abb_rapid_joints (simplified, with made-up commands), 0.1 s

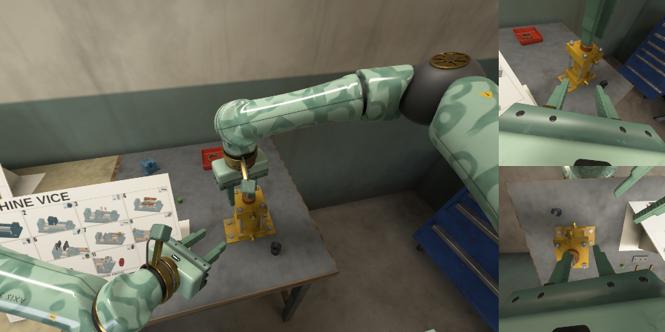R joints 103 22 -108 99 121 -88 89, 446 -70 211, 1 0 -100, -20 98 0, 41. L joints 86 33 -128 135 3 -70 -59, 368 16 173, 62 -62 -48, -71 -70 0, 48. Torso joints 401. Base. Head -13 44. Camera 126 -18 622, 71 -16 -69, -22 -98 0
T_ROB_R: MoveAbsJ [102.6,21.9,-107.9,99.0,121.0,-88.3,89.5], v10, fine, tool0;
T_ROB_R: g_MoveTo 41.1;
T_ROB_L: MoveAbsJ [86.0,33.0,-128.2,134.9,3.1,-70.4,-59.4], v10, fine, tool0;
T_ROB_L: g_MoveTo 48.0;
Set_torso [400.6];
Set_base [0.0,0.0,0.0];
Set_head [-12.7,43.5];

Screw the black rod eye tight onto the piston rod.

T_ROB_R: MoveAbsJ [101.4,26.3,-107.6,104.4,118.4,-88.4,83.6], v300, fine, tool0;
T_ROB_R: g_MoveTo 41.8;
T_ROB_L: MoveAbsJ [86.0,32.9,-128.1,134.9,3.2,-70.5,-59.4], v10, fine, tool0;
